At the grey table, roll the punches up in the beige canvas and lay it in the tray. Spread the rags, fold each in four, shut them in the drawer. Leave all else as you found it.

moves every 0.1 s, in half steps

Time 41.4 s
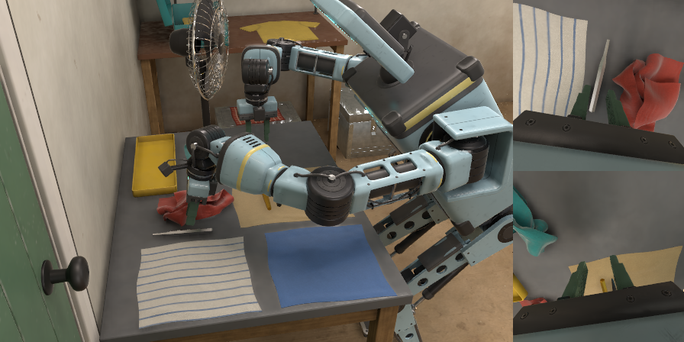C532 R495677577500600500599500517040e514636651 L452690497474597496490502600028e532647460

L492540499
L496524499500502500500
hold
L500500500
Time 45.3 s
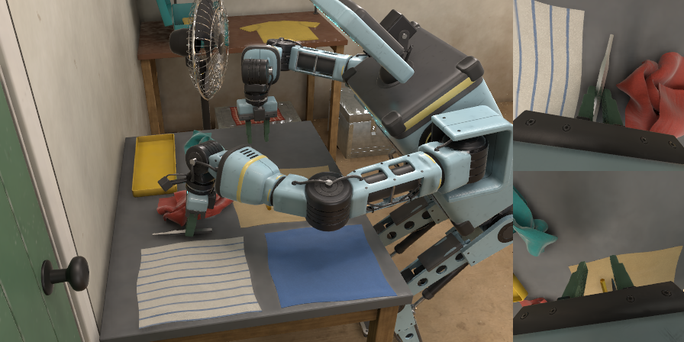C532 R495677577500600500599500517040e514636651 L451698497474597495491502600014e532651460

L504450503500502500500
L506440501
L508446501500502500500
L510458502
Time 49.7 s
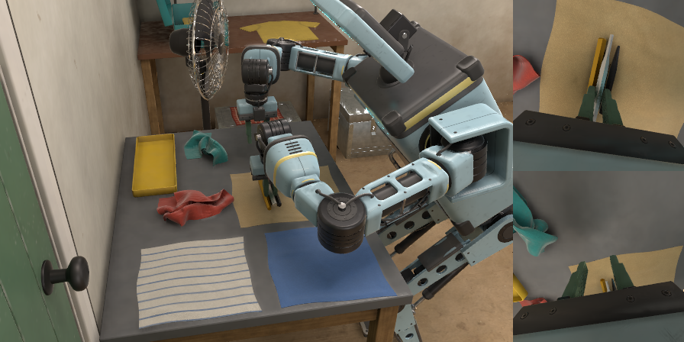C532 R495677577500600500599500517040e514636651 L504694533496597526599500517014e538657450

L500500502498500500510
L502500502498500500508
hold
hold
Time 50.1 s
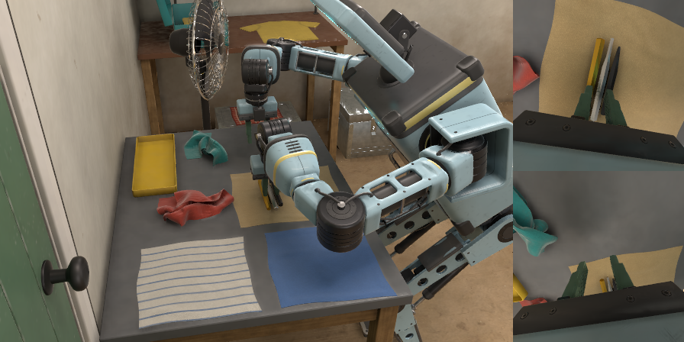C532 R495677577500600500599500517040e514636651 L504694533496597525599500517022e537656450

hold
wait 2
L501480496500500502503
L499460492500500502506
L500456488
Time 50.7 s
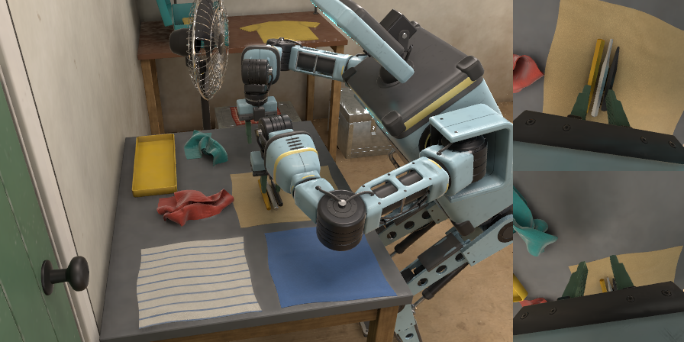C532 R495677577500600500599500517040e514636651 L504691532495597525599501517028e537654450

L502466486
L501472480
L501476472500500500504
L502480462
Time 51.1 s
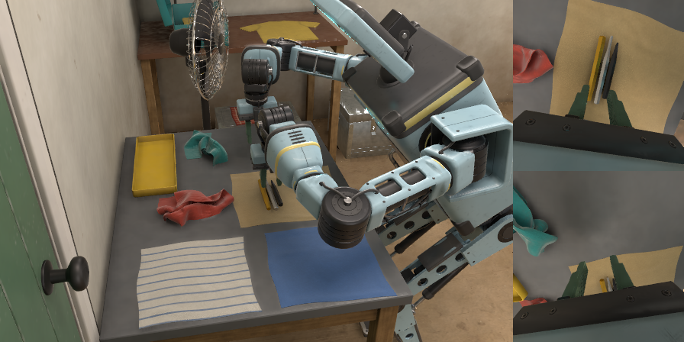C532 R495677577500600500599500517040e514636651 L505683528495597525599501517032e538651447

L503482456
L501482443e528488456
L501484435500500498504e532488453
L500486427
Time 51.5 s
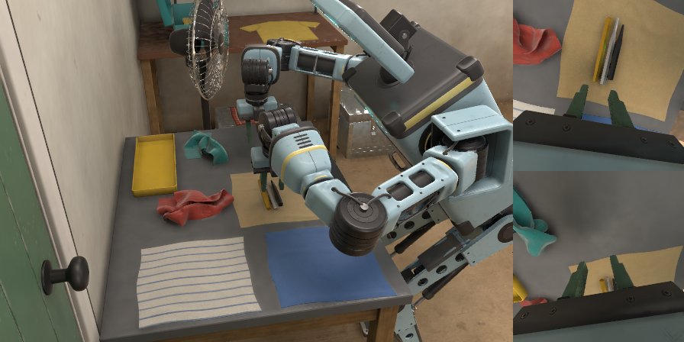C532 R495677577500600500599500517040e514636651 L505679516495597525599501517036e544649438

L501488419
L503490411
L502492405500500500504
L501494397
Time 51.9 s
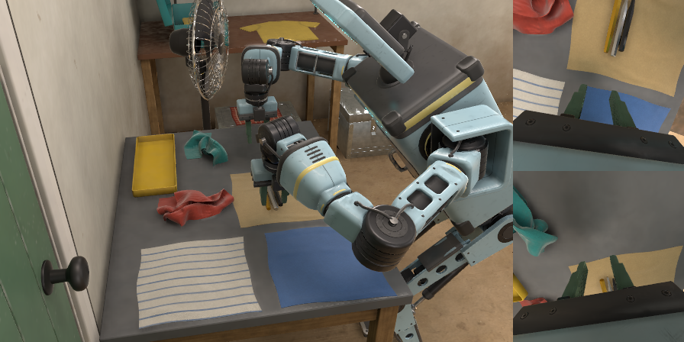C532 R495677577500600500599500517040e514636651 L505677496495597525599500517040e555649427

L503498399e559494453
L503498436
L501498480
hold
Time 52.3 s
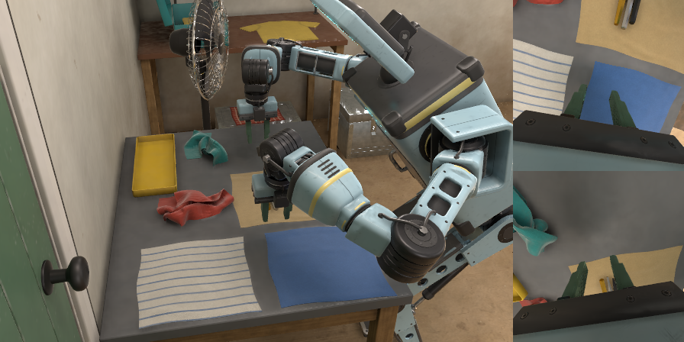C532 R495677577500600500599500517040e514636651 L506676482495597526599501517040e563648420

hold
R487512480 L483514528492500499500
R472524461 L467528553486500498500
R465532456 L459534564482500497500
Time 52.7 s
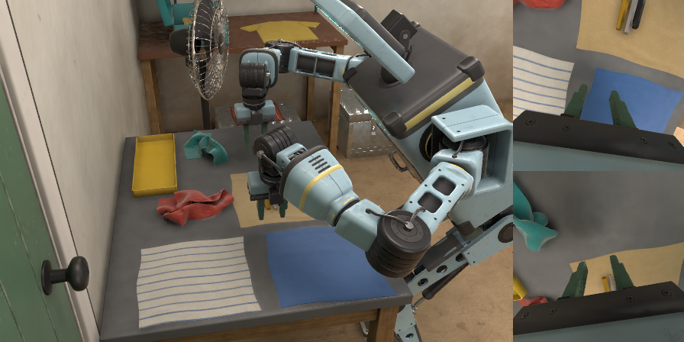C532 R492679573500600500599500517040e512637646 L502679488496598520599500517040e556649425

R467530456500500500497 L461532562482500497497
R469528454500500502497 L463530563482500497497
R467528454500500502497 L464530561484500497500
R467528454 L464532561484500497500e447496574
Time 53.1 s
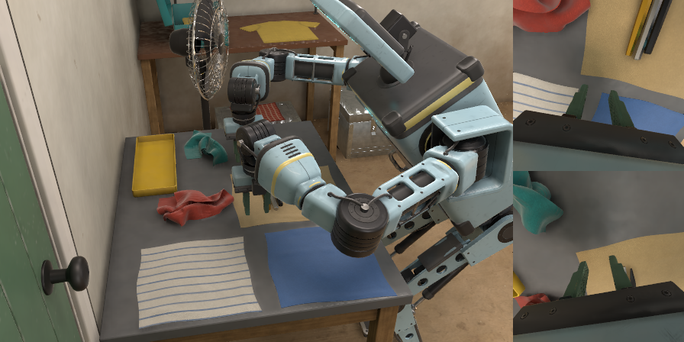C532 R485686563500600500599500517037e508640636 L494687502499600507599500517037e542649440

R471526457 L466530557484500497500e456492570
R482516475 L478516535490500500500
L492504511
hold
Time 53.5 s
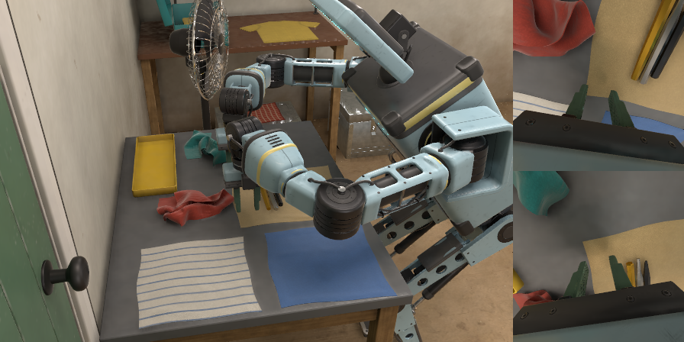C532 R480689557500600500599500517037e507642629 L489691510500600499599500517037e536648450

hold
R502510500 L500510502
R502520500 L500520502
R502524500 L502524502
